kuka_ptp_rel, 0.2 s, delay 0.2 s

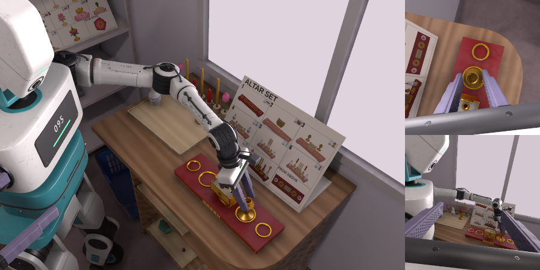R joints 2 48 72 132 -34 89 -8, 221 -259 481, 37 93 -7, 93 -38 -4, 128. L joints 81 16 -84 66 69 -72 35, 652 65 113, 36 -11 -93, -28 -96 0, 42. Torso joints 396. Camera 629 -614 1089, -12 68 -72, 98 18 0

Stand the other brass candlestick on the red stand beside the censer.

R: PTP_REL {A1 0.01, A2 -0.02, A3 0.09, A4 0.02, A5 0.06, A6 0.04, A7 0.04}
L: PTP_REL {A1 1.45, A2 0.40, A3 0.90, A4 0.98, A5 0.67, A6 -1.96, A7 0.33}
L: GRIP(42.9)
